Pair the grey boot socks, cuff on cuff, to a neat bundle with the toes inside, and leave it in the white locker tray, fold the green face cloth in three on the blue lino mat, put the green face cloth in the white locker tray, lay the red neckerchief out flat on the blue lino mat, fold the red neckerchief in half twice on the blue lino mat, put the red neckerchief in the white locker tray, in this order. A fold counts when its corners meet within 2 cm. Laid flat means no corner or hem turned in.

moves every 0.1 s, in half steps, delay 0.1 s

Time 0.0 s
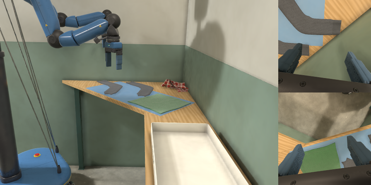C516 R468553550500600500440500580094e393518562 L443541687500600500440500580094e366492669

hold
B501497501
B503490503
B506481507
B509471510
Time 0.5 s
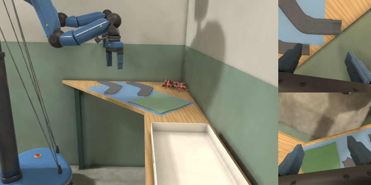C516 R470553550501600500440501580094e394518561 L444541687500600500440500580094e367492668

B512462513
B514454515
B516448517
B518443519
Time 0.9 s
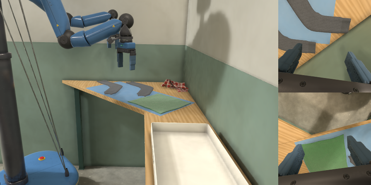C516 R488553546500600500436500577094e409518555 L456541681500600500436500577094e378492660

R500500500 B519439521
B520437522
B520437522
B520438521
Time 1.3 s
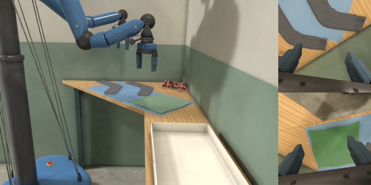C516 R514553540500600500431500573094e434518545 L474541673500600500431500573094e397492648

B519440520
B518444519
B516449518
B513455516
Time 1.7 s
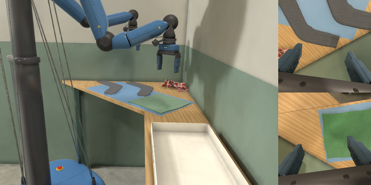C516 R540554537500600500427500568094e461518536 L492541667500600500427500569094e416492637

B511463513
B508472509
B506482506
B503491503
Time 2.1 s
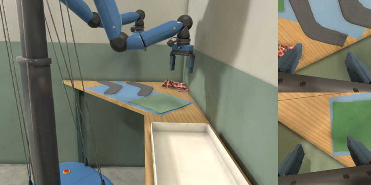C516 R555554535500600500425500566094e477518532 L502541664500600500425500566094e429492630

hold
hold
hold
hold
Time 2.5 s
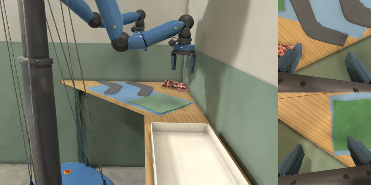C516 R556553536500600500424500566094e479518531 L502541664500600500425500566094e431492630

hold
hold
hold
hold
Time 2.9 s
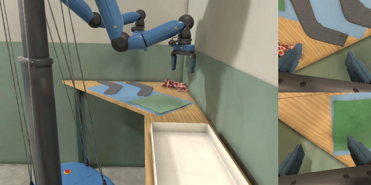C516 R556554536500600500424500566094e479518531 L502541664500600500425500566094e431492630

L496498501
hold
R500504500 L500504500
R500518500e500518500 L502518500e500516500
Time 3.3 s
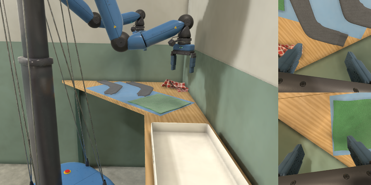C516 R556553536500600500424500566094e479518531 L502541664500600500425500566094e431492630

R500532500e500536500 L502532500e500534500
R500544500e500544500 L500544500e500544500
R502550500e498542500 L500550500e500544500
R500550500e498542500 L498550500e498542498
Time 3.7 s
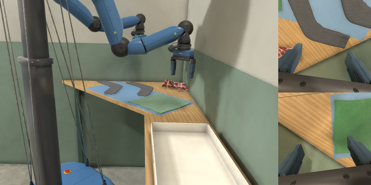C516 R556560536500600500424500566094e479524531 L502548664500600500425500566094e431498630

R498542500e498540500 L498542500e500540500
R498538498e500540500 L500538500e500540500
R500538498e500540500 L500538498e500540500
R500536500e500540500 L500536498e500540500
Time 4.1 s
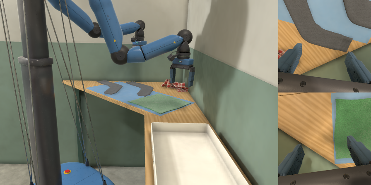C516 R556572536500600500424500566094e479534531 L502559664500600500425500566094e430508630

R500538500e500540500 L500538500e500540500
R500540500e500540500 L500540500e500540500
R498534500e502540500 L500534500e500538500
R498522500e504536501 L500522500e502534502
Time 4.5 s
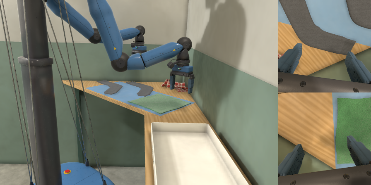C516 R556580536500600500424500566094e479542531 L502568664500600500425500566094e430517630

hold
hold
hold
hold
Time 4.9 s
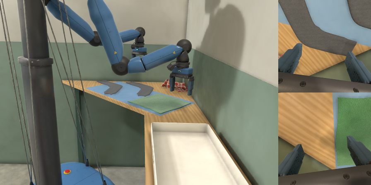C516 R556582536500600500424500566094e479547531 L502570664500600500425500566094e431521630

R500500500
R494500510502504498500 L497502503502500498500
R472502541503518493500 L485510514507502492500
R452504570506530489500 L474516522512504487500
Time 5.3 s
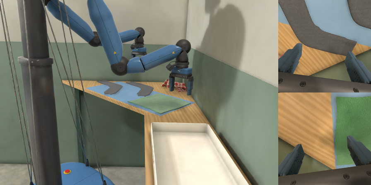C516 R555582538501600501427501568094e479547531 L502570665502600501425500566094e430522630

R444504582507534486500 L469520525513504487500
R442504582506534490473 L467518526513504485473
R446506579507534496500 L469518525513504485500
R448506581509534502460 L473520524515504486460
